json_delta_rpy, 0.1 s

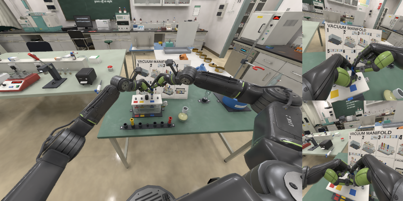R 577 -202 206, 21 69 -69, 96 -27 1, 0, tips 17 39 124, 17 56 125, 6 43 72, -9 40 64, -21 39 57. L 575 -194 174, -19 -69 -70, -96 27 0, 2, tips 16 -36 124, 16 -61 126, 7 -45 65, -10 -42 57, -22 -41 52. Base. Head -19 42. Camera 100 -29 549, 70 -24 -67, -32 -95 0

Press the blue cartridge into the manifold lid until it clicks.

{"right": {"position": {"x": 0.1, "y": -0.2, "z": 5.7}, "middle": {"middle_x": 0.0, "middle_y": 0.1, "middle_z": -1.0}, "ring": {"ring_x": 0.0, "ring_y": 0.0, "ring_z": -1.1}}, "left": {"position": {"x": 0.3, "y": 0.0, "z": -0.2}, "grip": 0.00}}
